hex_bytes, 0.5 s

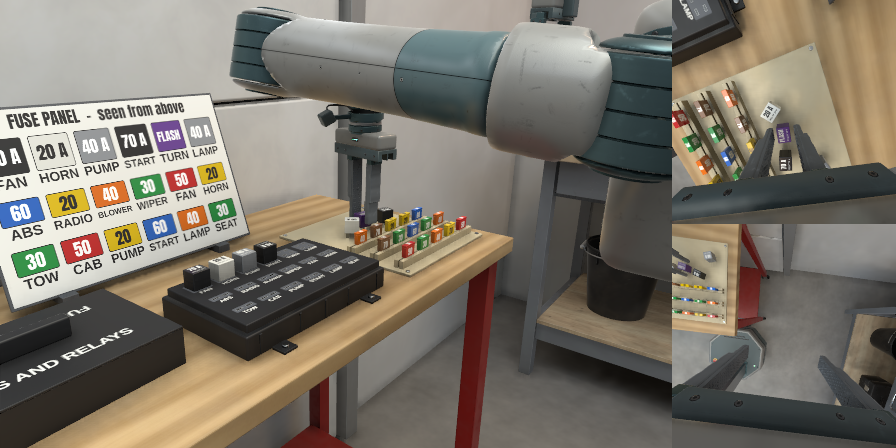R 451 57 1205, 0 100 0, 65 0 76, 128. L 55 312 1030, 0 100 -1, -62 0 79, 36. Base. Camera 1212, 0 31 95, 100 -1 0

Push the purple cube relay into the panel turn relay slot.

8008008008008008000008067F9812806803801FEF800800800
